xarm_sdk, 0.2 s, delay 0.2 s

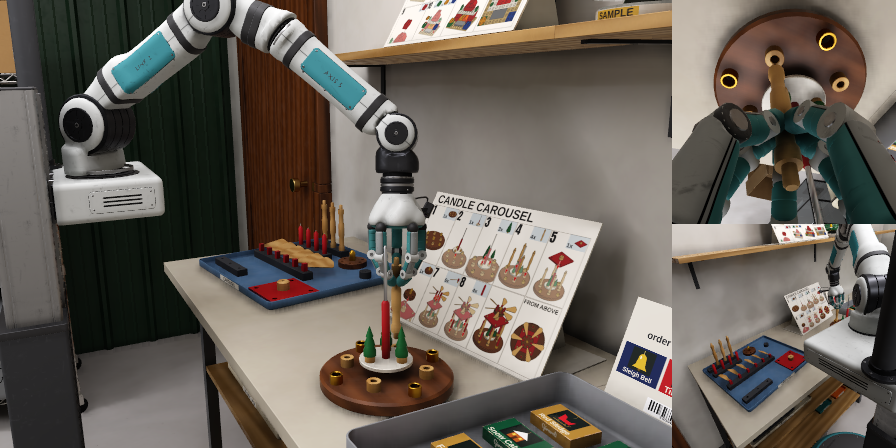R 507 -447 171, -9 -14 -99, -49 -86 17, 8, tips 0 -11 147, 11 -4 146, 7 10 147, -7 10 147, -11 -4 146. Base. Camera -14 -1367 506, 39 89 -22, 91 -41 -2
arm.set_servo_cartesian([507.0, -447.0, 170.8, 170.4, 0.5, -29.9])
arm.set_gripper_position(43)
arm.move_thumb(0.0, -10.9, 146.5)
arm.move_index(11.2, -3.6, 146.1)
arm.move_middle(7.4, 10.1, 146.9)
arm.move_ring(-7.4, 10.4, 146.9)
arm.move_little(-11.1, -3.7, 146.5)
base.move(0.0, 0.0, 0.0)

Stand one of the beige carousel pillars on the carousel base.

arm.set_servo_cartesian([508.2, -448.9, 162.2, 170.1, 0.1, -29.7])
arm.set_gripper_position(42)
arm.move_thumb(0.0, 8.1, 134.5)
arm.move_index(-4.8, 0.4, 136.1)
arm.move_middle(-8.6, -10.9, 128.9)
arm.move_ring(7.7, -11.5, 128.9)
arm.move_little(7.9, 2.4, 133.5)
base.move(0.0, -0.1, 0.0)
